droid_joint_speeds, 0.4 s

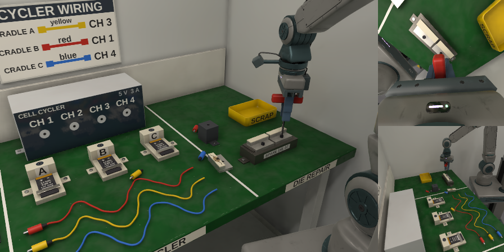R joints -3 1 -4 122 0 56 -70, 419 -4 110, 0 0 -100, 93 -36 0, 17. Torso joints 366. Camera -254 433 489, 85 -21 -47, -25 -97 -2

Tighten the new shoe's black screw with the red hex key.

[0.01, 0.00, 0.01, 0.02, 0.00, -0.04, -0.79, 1.00, 0.000]
